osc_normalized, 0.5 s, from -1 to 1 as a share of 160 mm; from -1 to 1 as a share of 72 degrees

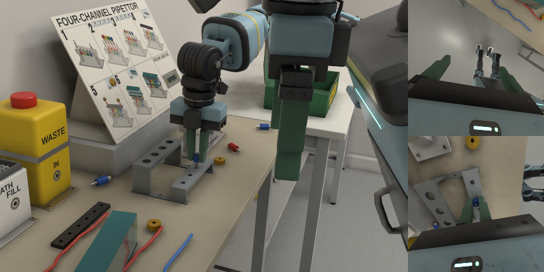R 428 -294 64, 0 -1 -100, -97 25 0, 14. L 291 222 325, 0 0 -100, 0 -100 0, 110. Base. Camera 330 660 502, 8 -92 -38, -99 -10 4

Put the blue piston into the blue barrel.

[0.012, -0.088, 0.665, 0.000, 0.000, 0.000, 0.99, 0.000, 0.000, 0.000, 0.000, 0.000, 0.000, -1.00, 0.000, 0.000, 0.000]
